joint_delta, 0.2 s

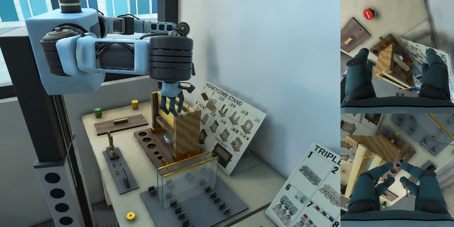R joints 95 33 -107 121 -99 70 36, 375 -48 285, 8 10 -99, -59 -80 -12, 13, tips 19 -15 130, 19 14 130, -19 13 130, -19 -13 130. L joints 71 66 -74 85 -83 88 -1, 485 352 301, -8 -25 -97, 95 -31 0, 112, tips 19 66 131, 19 -66 131, -19 -66 131, -19 66 132. Torso joints 860. Base. Camera 242 -854 717, 13 87 -48, 99 -15 0

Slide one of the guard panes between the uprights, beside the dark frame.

R502616451496521487130506t500497502i500504502m500504502r500496502 L503499496498501499499500t500500500i500500500m500500500r500500500 B500500500
